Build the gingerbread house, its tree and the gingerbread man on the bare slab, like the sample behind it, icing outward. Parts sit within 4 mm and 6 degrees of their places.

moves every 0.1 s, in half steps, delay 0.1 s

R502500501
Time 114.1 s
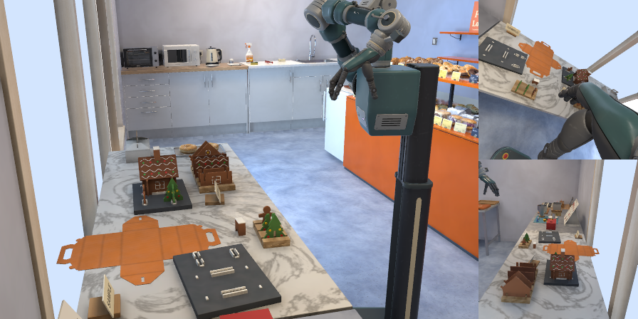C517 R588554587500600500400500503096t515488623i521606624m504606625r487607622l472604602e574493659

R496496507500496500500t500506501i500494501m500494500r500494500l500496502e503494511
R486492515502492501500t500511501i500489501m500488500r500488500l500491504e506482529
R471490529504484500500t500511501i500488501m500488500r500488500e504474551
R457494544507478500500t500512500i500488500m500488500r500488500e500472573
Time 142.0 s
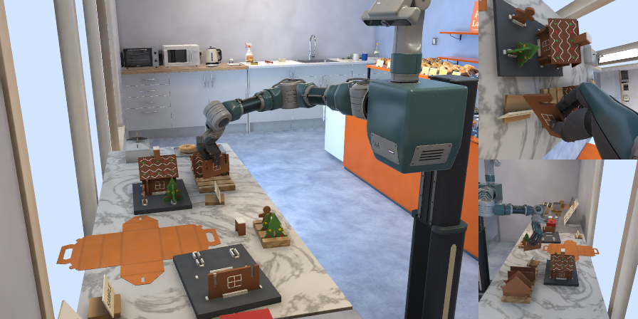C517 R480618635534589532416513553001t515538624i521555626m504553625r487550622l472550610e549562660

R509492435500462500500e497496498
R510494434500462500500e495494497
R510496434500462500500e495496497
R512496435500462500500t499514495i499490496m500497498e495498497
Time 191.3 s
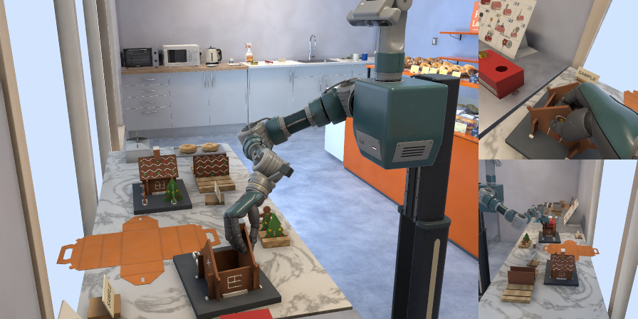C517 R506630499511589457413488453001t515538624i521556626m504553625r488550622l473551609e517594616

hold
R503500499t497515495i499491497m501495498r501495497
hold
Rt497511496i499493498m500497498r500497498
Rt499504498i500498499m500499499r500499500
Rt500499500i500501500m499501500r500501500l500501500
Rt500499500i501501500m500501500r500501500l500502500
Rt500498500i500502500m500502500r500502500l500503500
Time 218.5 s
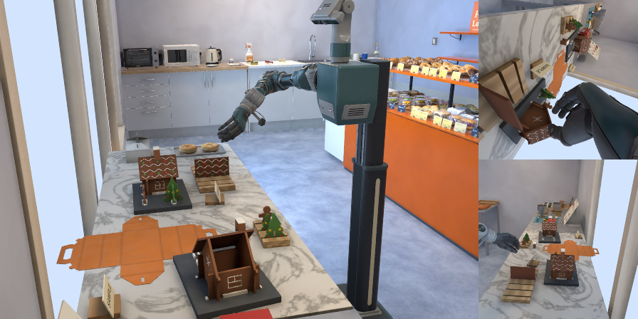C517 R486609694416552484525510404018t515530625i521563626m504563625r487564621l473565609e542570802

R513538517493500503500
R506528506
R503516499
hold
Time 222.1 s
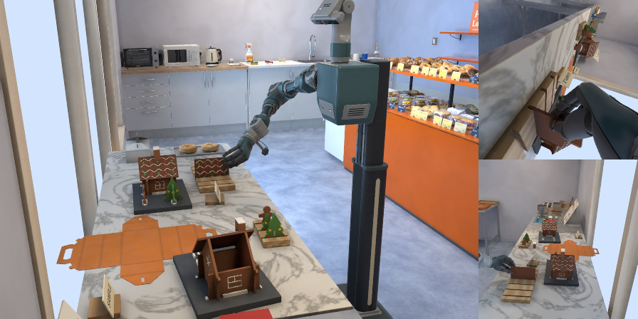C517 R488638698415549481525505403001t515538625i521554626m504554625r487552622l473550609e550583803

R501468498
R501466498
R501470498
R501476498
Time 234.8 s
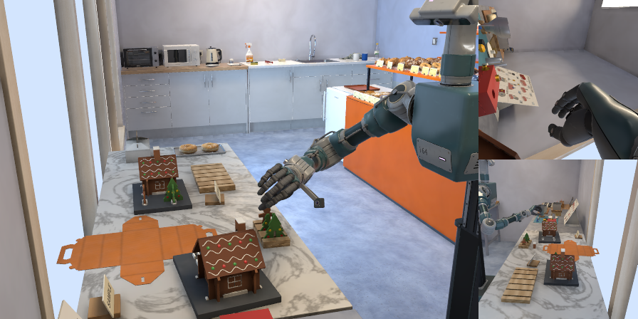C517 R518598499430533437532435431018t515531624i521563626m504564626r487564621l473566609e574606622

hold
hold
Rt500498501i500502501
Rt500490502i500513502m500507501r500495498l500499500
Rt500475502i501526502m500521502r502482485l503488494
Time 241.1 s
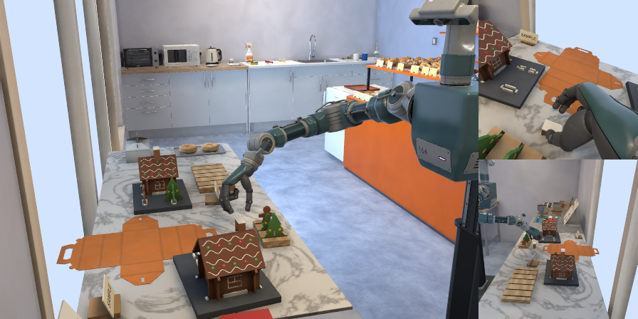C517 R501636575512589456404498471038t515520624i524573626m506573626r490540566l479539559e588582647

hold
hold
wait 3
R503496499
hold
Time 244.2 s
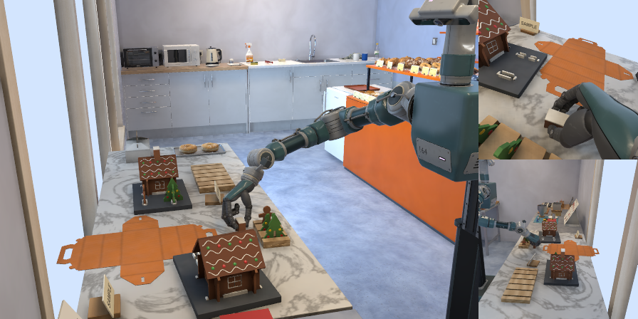C517 R501648575513589457404500471018t515529624i524561625m506562625r490540564l478539558e588587644

R503488499i499493498m500495498r500500497l501501498
R504476498l501500498
R502468497r500500497l500500498
R501466498r500500497l500500498
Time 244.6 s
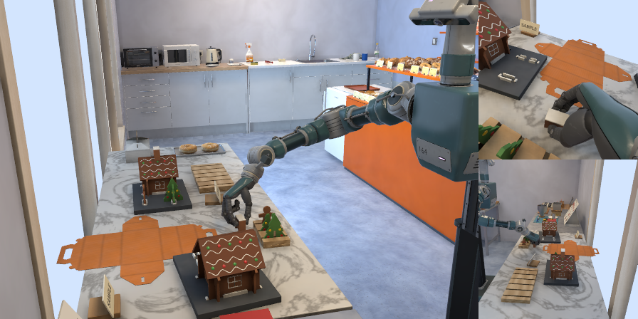C517 R501644575513589457404500471018t515529624i524561625m507562625r490540561l479540555e588585645

R501468498501500498500
R501474498i499494498r500501497l500501498
R504484498
R504494498
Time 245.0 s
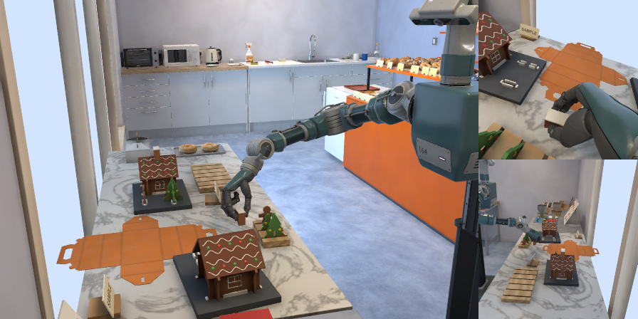C517 R501639575513589457404501471018t515529624i524561625m507563625r490540558l479540553e588584646

Rr499501499l500501499
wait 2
Rr500502499
R502490497
R502474497
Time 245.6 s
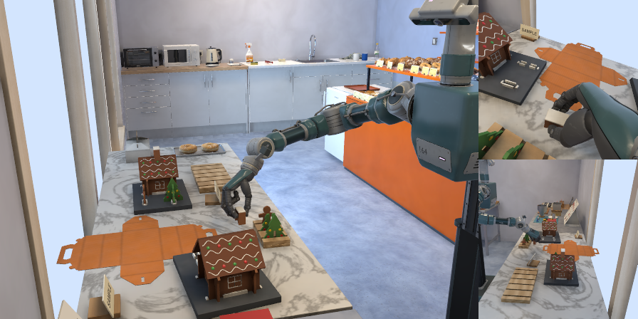C517 R501639575513589457404501471018t515529624i524561625m507562625r490543556l478541551e588583646

R501452491
R501434479
R498424461
R497420440500502500500
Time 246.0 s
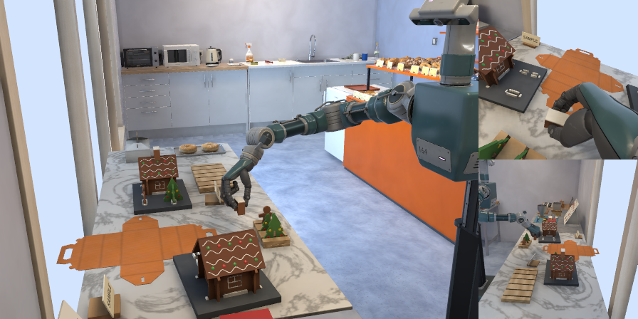C517 R500628572513589457404500471018t515529624i524561625m507562625r490543556l478541551e587581646

R494424421
R494434410
R494446403
R495456396e438520441
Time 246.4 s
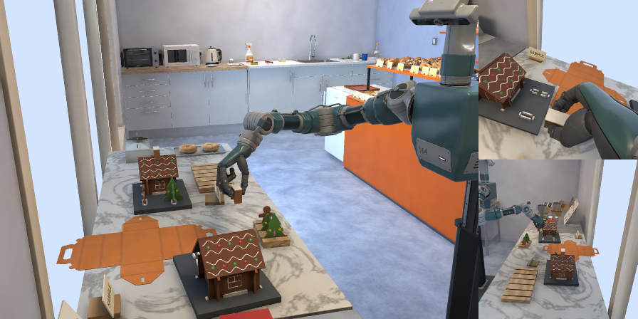C517 R499613555513589457404501472018t515529624i524561625m507563625r490543556l478541551e578584640

R493466393e436516433
R493472393500502500500
R494478391
R492482390
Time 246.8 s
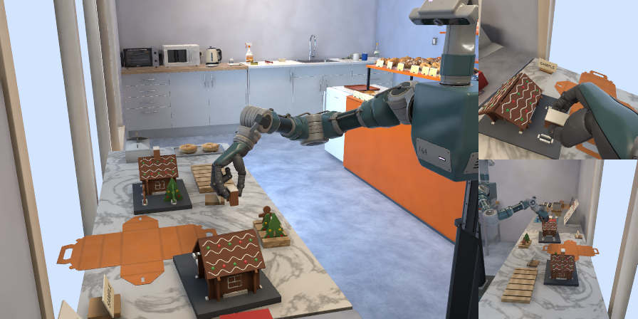C517 R496606530513589457404501472018t515529624i524561625m507563625r490543556l478541551e561589622

R492488390
R493494393500500500500
R495498404
R498502419500502500500
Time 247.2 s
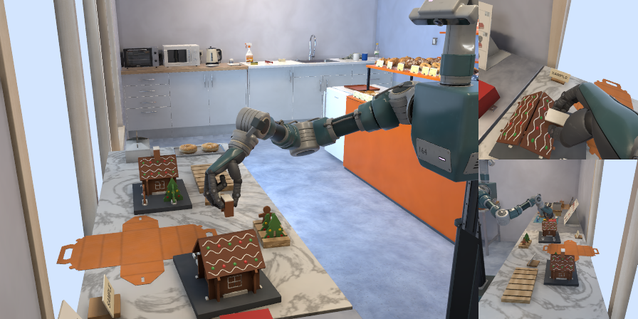C517 R494604510514589457404502472018t515529624i524561625m507563625r490543556l478541551e553590607

R498506438
R500512458
R500508477
hold
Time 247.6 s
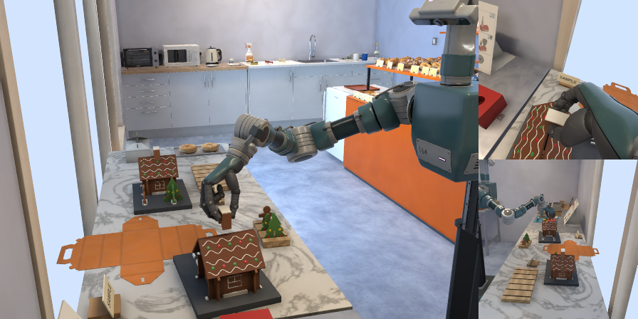C517 R493606498514589457404502473018t515529624i524561625m507562625r490543556l478541551e549592595

hold
R503500499
hold
hold
hold
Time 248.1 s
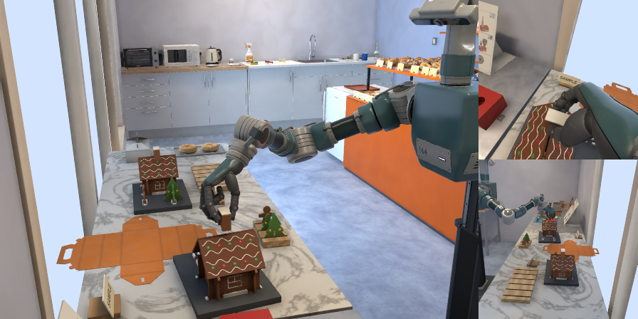C517 R493606498514589457404502473018t515529624i524562625m507562625r490543556l478541551e549592594

hold
Rt502512497
R503500499
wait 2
R507504497500498500500
R510510495500496500500
R512512496502496501500
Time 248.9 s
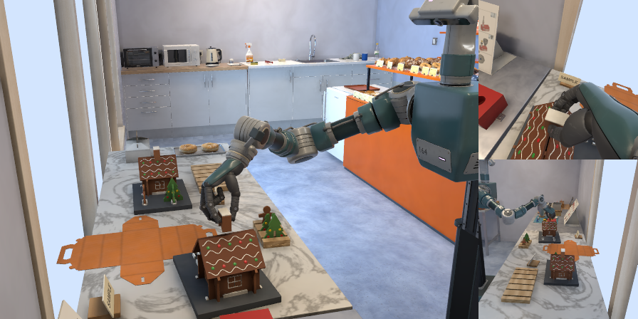C517 R494607497514589457404502472018t515529624i524562625m507563625r490543556l478541551e549592595

R509512496502496501500e501500505
R507512497
R504512498
R503512499
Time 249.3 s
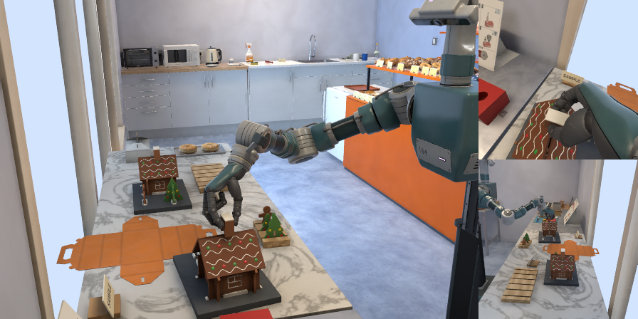C517 R495610497515590458405502470018t515529624i524562625m507563625r490543556l478541551e550593595

R503510499
R503510499
R503510499
R503506499
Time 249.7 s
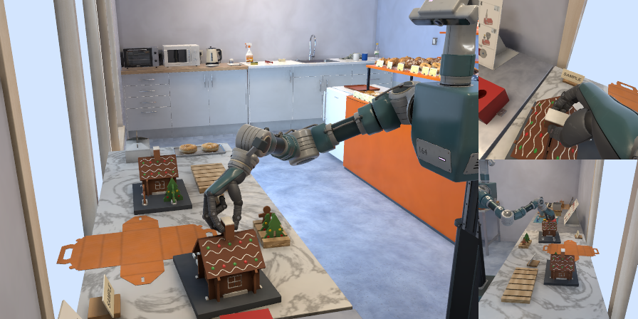C517 R495613497515590458405502470018t515529624i524562625m507563625r490543556l478541551e550594595

hold
R504500498
hold
hold
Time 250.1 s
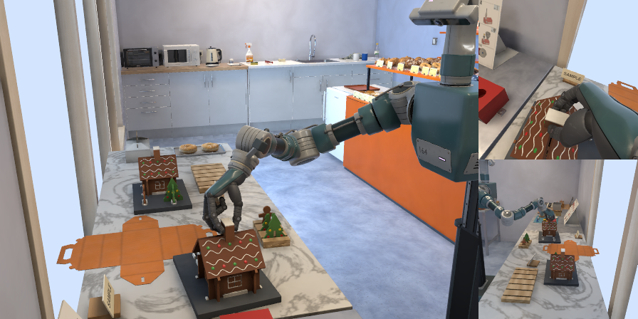C517 R495613497515590458405502470018t515529624i524562625m507563625r490543556l478541551e551594596

hold
Rt501506498i500497499m500498499
Rt500499500i500499500m500499500
Ri500501500m500501500
Rt500499500i500502500m500502500
Rt500498500i500503500m500503500
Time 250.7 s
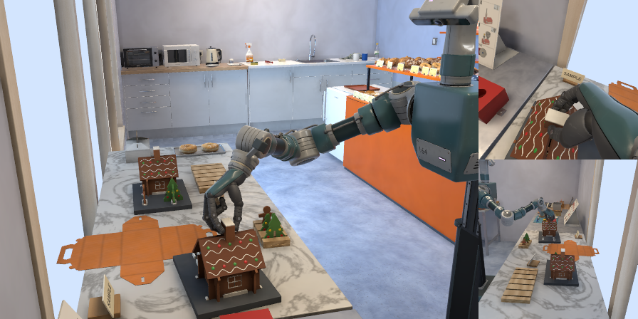C517 R495613497515590458405502470021t515528624i524563625m507564625r490543556l478541551e551594595

Rt500497500i500503500m500503500
Rt500494500i500507500m500506500r500498503l500499502
Rt500496500r500497504l501498505
Rm500504500r500498506l500499504
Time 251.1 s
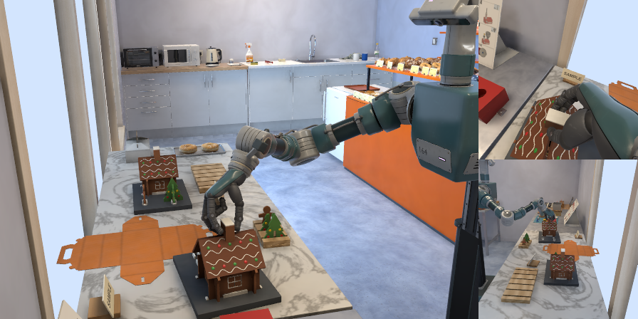C517 R495613497515590458405502470032t515523624i524569625m507569625r490541558l478540553e551594595

hold
Rl500500502
Ri499501500r500500502
Rr500500502
Rr500500502l500500502
Rr500500502
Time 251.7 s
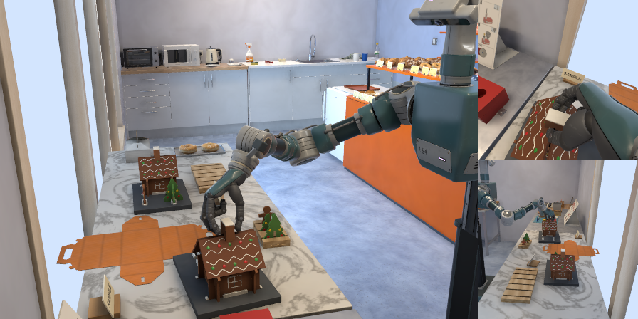C517 R495613497515590458405502470034t515522624i523571625m507571625r490540564l478540557e551594595

Rr500500502
Rl501500501
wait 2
R503484499l500499501
R503468499
R506448506500496500500
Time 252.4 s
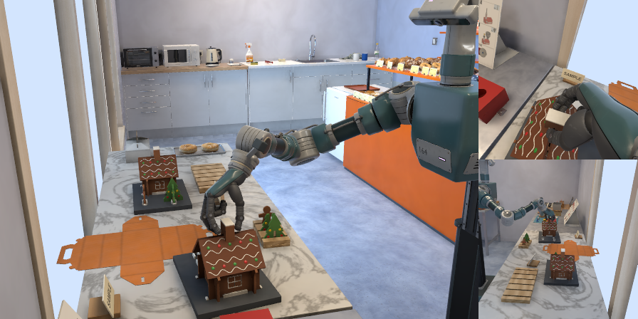C517 R495612497515590458405502470034t515522624i523571625m507571625r490540566l479539559e550594595

R508440517499488502500t500503500i500497500m500497500
R515448537499478502500t500505500i500495500m500495500
R522464553499468502500
R526480561499464502500t500504500i500495500m500495500
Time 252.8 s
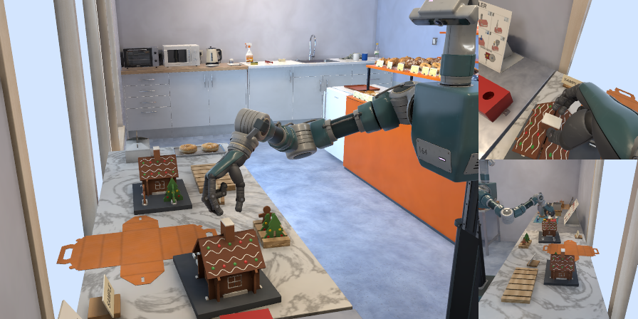C517 R497601501518590459407501462030t515524624i523569625m507569625r490540566l478539560e549589599

R528490562498464503500t500504500i500496500
R526496561498462503500t500503499i500498499l501500499
R525498559499462502500t500501500i500498500l501500500
R527504559499464502500t500501500i500499500m500499500
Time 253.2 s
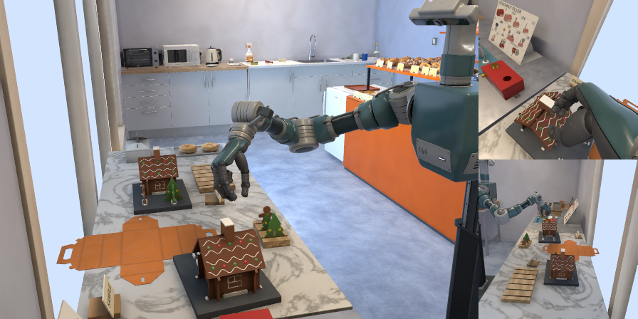C517 R502598515525590464421498439020t515529624i523564625m507564625r490540566l478539560e554588610

R527506559499464502500t500505499i500497500m499497499r500500499l500501499
R526510561499462502500t500501500i501500500m500499500r500499500l500501500
R525512562497462501500i500501500m500501500r500500501
R526514561497462501500r500500501l500500501
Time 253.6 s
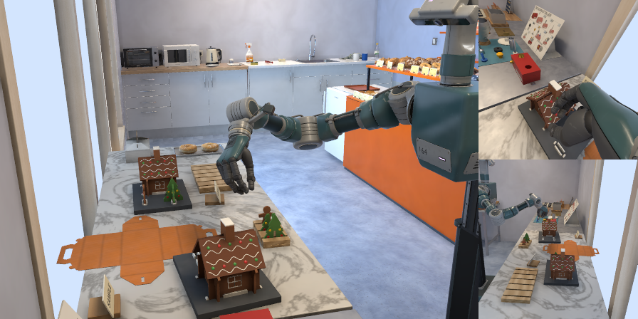C517 R508600530533590472443495418015t515532624i524562625m506562625r490540566l479540559e560589620

R526516561497464501500
R527520559497464501500
R526522561497462501500
R526526561497462501500
